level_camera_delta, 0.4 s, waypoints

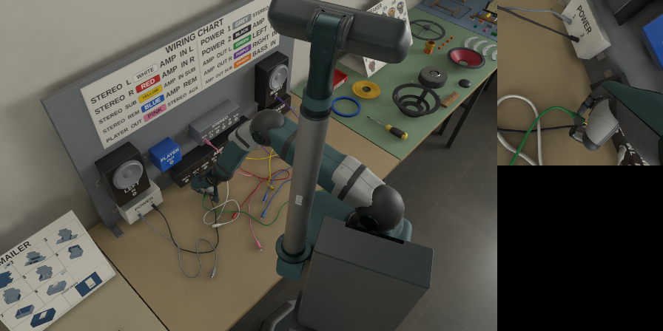R -170 1295 937, 14 98 16, -93 8 36, 2, tips 18 35 107, 18 57 109, 7 46 62. Base. Camera 1326, 0 77 64, 100 0 0

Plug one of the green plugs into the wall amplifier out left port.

R509506498488530515498t501506497i501494497m500500500 B500500500
